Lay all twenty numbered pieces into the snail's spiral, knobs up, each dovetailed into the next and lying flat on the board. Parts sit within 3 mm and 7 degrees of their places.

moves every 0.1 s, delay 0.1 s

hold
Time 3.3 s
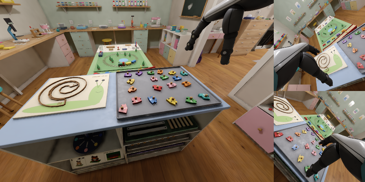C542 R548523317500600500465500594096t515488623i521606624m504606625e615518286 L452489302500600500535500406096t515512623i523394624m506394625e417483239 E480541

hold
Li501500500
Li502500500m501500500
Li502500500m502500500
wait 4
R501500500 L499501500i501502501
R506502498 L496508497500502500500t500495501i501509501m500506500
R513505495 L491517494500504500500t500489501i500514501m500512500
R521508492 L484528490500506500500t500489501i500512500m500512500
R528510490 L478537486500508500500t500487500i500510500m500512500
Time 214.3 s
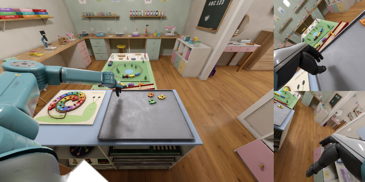C541 R629545214500600500549500587096t515488623i521606624m504606625e592528134 L472615377500600500497500400023t515473624i524434625m507434625e411543322 E529541

L565500511500510500500e553497521
L565499511501510500500
L565500511501510499500
L564500511500510499500
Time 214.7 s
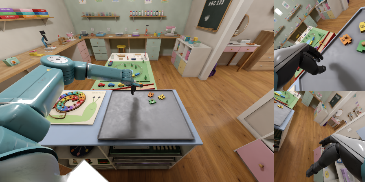C541 R629545214500600500549500587096t515488623i521606624m504606625e592528134 L495615381499600500484500401023t515473624i524434625m507434625e428543328 E529541

L561500510500509500500
L553500509501508500500
L543501507501507499500
L528505505500505499500e530505497
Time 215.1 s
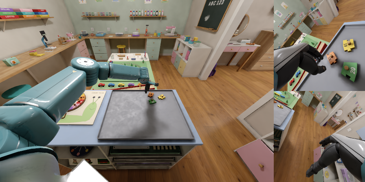C541 R629545214500600500549500587096t515488623i521606624m504606625e592528134 L523615385500600500470500405023t515473624i524434625m507434625e454547330 E529541

L516509503500503500500
L507507502
hold
hold
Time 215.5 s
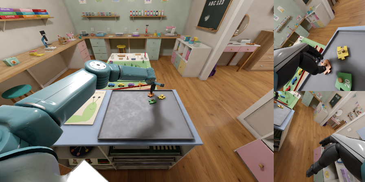C541 R629545214500600500549500587096t515488623i521606624m504606625e592528134 L529618386500600500466499406023t515473624i524434625m507434625e460548329 E529541

hold
hold
L500508501t500497500i500502500m499502500
L500516502t500495500i500505500m499505500
L500518501
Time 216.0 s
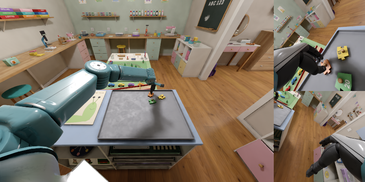C541 R630545214500600500549500587096t515488623i521606624m504606625e592528134 L529619387500600500466500406023t515472624i524435625m507434625e460549329 E529541

L500513501t500496500i500505500m500505500
L500507500t500496500i500505500m500505500
Lt500496500i500505500
Lt500496500i500505500m500505500
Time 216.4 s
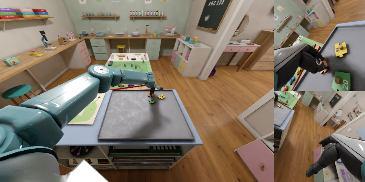C541 R629545214500600500549500587096t515488623i521606624m504606625e592528134 L529625387500600500466500406010t515466624i524442625m506442625e462552328 E529541

Lt500496500i500505500m500505500
Lt500497500i500505500m501500500
Lt500497499i499501499m500501499
Lt501493498i499502499m500503498
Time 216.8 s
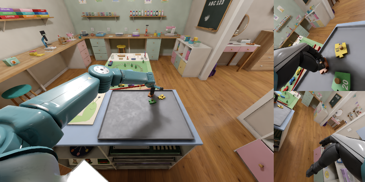C541 R630545214500600500549500587096t515488623i521606624m504606625e592528134 L529625387500600500466500406005t515465625i525446626m506444626e462552328 E529541

L499496500t501495498i499501499
L499486500m500503499
L492478498500498499500
L479475495499496499500t500496499
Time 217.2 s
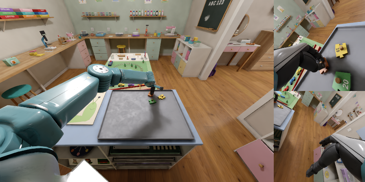C541 R629545214500600500549500587096t515488623i521606624m504606625e592528134 L529621387500600500466500406004t515464624i524445626m507444625e459550329 E529541

L463479492499493499500
L448487489499490499500e448483503
L439496486499488499500t500495499i499502499e444488499
L435499485499487499500t500494498i499503499m500503498e442493494
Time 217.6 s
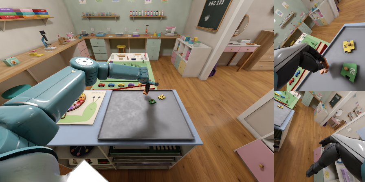C541 R629545214500600500549500587096t515488623i521606624m504606625e592528134 L515614383502600500475500403004t515464624i524445626m507444625e444544330 E529541

L435500485499487499500e443496489
L435501485499487498500e444498484
L435501485499486498500e446499480
L434501485498486499500e448500476
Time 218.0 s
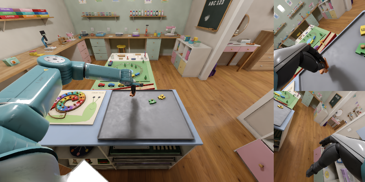C541 R630545214500600500549500587096t515488623i521606624m504606625e592528134 L489614377504600500493500400004t515463624i524445625m507444625e420542326 E529541

L435501485498487499500e450501472
L435500485499487499500
L435500484500487499500
L435500485500487499500i500502499m499503499
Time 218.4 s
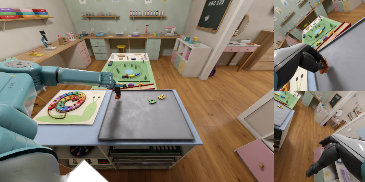C541 R630545214500600500549500587096t515488623i521606624m504606625e592528134 L462614371507600499513499401004t515464624i524445625m507444625e399543315 E529541

L436501485499487499500t500496499
L436501485499487499500i500501499
L436500485500487499500
L435500485500487499500m500502499
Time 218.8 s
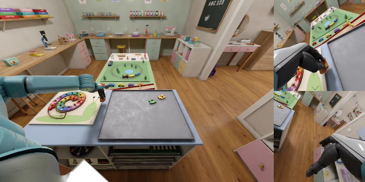C541 R630545214500600500549500587096t515488623i521606624m504606625e592528134 L435614365509600501531498405004t515464624i524445625m506444625e383544297 E529541

L435500485500487499500e477505453
L436500485500487499500e482506453
L436500485500487498500
L436501485500487499500
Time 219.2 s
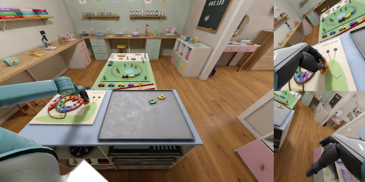C541 R630545214500600500549500587096t515488623i521606624m504606625e592528134 L408614358511599503548497412004t515464624i524445625m506444625e373546277 E529541

L435501484500487499500
L436500485501487499500i499502500m500503499e496502469
L437499485501487499500e497501471
L439500485501488499500e499502479
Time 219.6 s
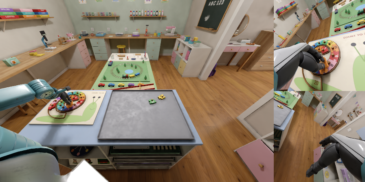C541 R630545214500600500549500587096t515488623i521606624m504606625e592528134 L381614352512599506564496423004t515464624i524445625m506444625e370546262 E529541

L444501487501489499500
L453504489501491499500m500502499
L466506492501493499500
L480511495
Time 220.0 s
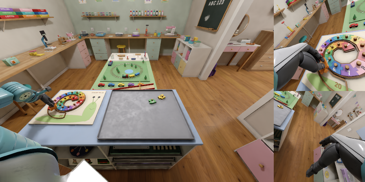C541 R629544214500600500549500587096t515488623i521606624m504606625e592528134 L356615346514599509576496435004t515464624i524445626m506444625e370546254 E529541

L491511498501498500500
hold
hold
hold
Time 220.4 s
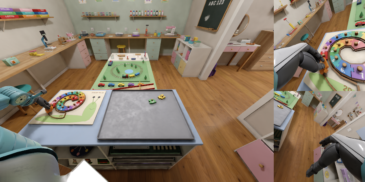C541 R629544214500600500549500587096t515488623i521606624m504606625e592528134 L353618345514599511577496437004t515464624i524445626m506444625e370547255 E529541

hold
hold
L500502500
L501504500501501500500
L501505501
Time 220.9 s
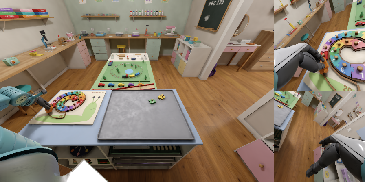C541 R629544214500600500549500587096t515488623i521606624m504606625e592528134 L353619345514598511577496436004t515464624i524445626m506444625e370547255 E529541

L500504501
L499503502500501500500
L498501502500502500500
L499500501500502500500
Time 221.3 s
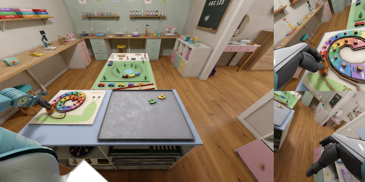C541 R629544214500600500549500587096t515488623i521606624m504606625e592528134 L353620346514598511576497435004t515464624i524445626m506444625e370547255 E529541

L501500501
L503500501500501500500
L503500501
L501501501
